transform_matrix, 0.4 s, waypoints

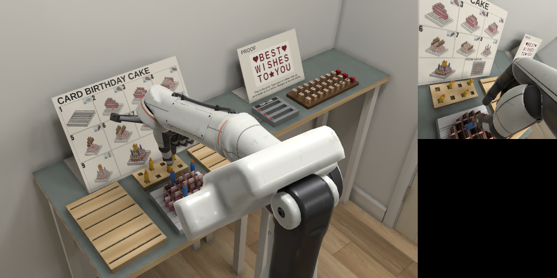R 592 -89 167, 4 -2 -100, 68 -73 4, 7, tips 21 46 176, 22 87 178, 9 61 105, -14 56 93, -31 56 84. Base. Camera -234 387 973, 63 -46 -62, -59 -81 0
matrix: 0.730 0.683 0.037 0.592 0.684 -0.730 -0.017 -0.089 0.015 0.037 -0.999 0.167; gripper: 0.007; thumb: 0.021 0.046 0.176; index: 0.022 0.087 0.178; middle: 0.009 0.061 0.105; ring: -0.014 0.056 0.093; little: -0.031 0.056 0.084
base: 0.000 0.000 0.000

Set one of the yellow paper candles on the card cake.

matrix: 0.739 0.673 0.004 0.710 0.673 -0.739 0.002 -0.165 0.004 0.001 -1.000 0.101; middle: 0.009 0.061 0.104; ring: -0.014 0.057 0.094; little: -0.030 0.056 0.084
